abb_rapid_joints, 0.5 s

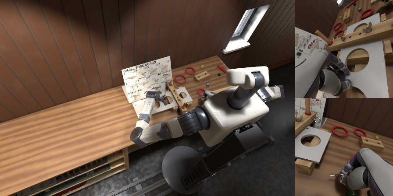R joints 5 64 -62 129 -12 -54 105, 353 -207 77, 11 30 -95, 97 -22 4, 0, tips 13 41 124, 17 48 125, 7 45 63, -10 43 56, -22 42 51. L joints 21 38 -44 100 60 -49 -26, 480 111 80, 5 -10 -99, -49 86 -11, 13, tips 16 -33 124, 21 -61 126, 4 -61 125, -13 -62 122, -27 -64 109. Torso joints 829. Base. Camera -200 616 1362, 48 -27 -84, -40 -91 6
T_ROB_R: MoveAbsJ [5.4,64.0,-61.8,128.8,-11.9,-54.3,104.8], vmax, fine, tool0;
T_ROB_R: g_MoveTo 0.0;
T_ROB_R: Set_thumb [12.8,40.6,123.9];
T_ROB_R: Set_index [17.1,48.0,124.6];
T_ROB_R: Set_middle [6.5,44.8,62.6];
T_ROB_R: Set_ring [-10.1,43.3,55.7];
T_ROB_R: Set_little [-21.9,42.1,51.1];
T_ROB_L: MoveAbsJ [21.1,38.4,-44.0,100.4,60.0,-49.5,-26.5], vmax, fine, tool0;
T_ROB_L: g_MoveTo 13.2;
T_ROB_L: Set_thumb [15.5,-32.7,123.9];
T_ROB_L: Set_index [21.1,-60.9,125.9];
T_ROB_L: Set_middle [4.4,-61.0,125.1];
T_ROB_L: Set_ring [-12.7,-61.8,121.9];
T_ROB_L: Set_little [-27.2,-63.8,109.4];
Set_torso [829.5];
Set_base [0.0,0.0,0.0];

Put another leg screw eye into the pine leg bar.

T_ROB_R: MoveAbsJ [-5.7,51.9,-57.8,124.0,-31.7,-39.8,128.1], vmax, fine, tool0;
T_ROB_R: Set_thumb [17.8,59.8,116.6];
T_ROB_R: Set_index [21.1,29.5,115.8];
T_ROB_R: Set_middle [6.5,44.9,62.5];
T_ROB_R: Set_ring [-10.2,43.6,55.5];
T_ROB_R: Set_little [-21.5,42.1,51.1];
T_ROB_L: MoveAbsJ [20.4,38.0,-44.6,98.1,60.9,-47.9,-28.9], vmax, fine, tool0;
T_ROB_L: g_MoveTo 27.5;
T_ROB_L: Set_thumb [13.6,-18.6,125.9];
T_ROB_L: Set_index [21.1,-61.1,125.3];
T_ROB_L: Set_middle [4.4,-60.8,124.4];
T_ROB_L: Set_little [-27.0,-63.8,109.4];
Set_torso [828.4];
Set_base [0.0,-0.1,0.0];
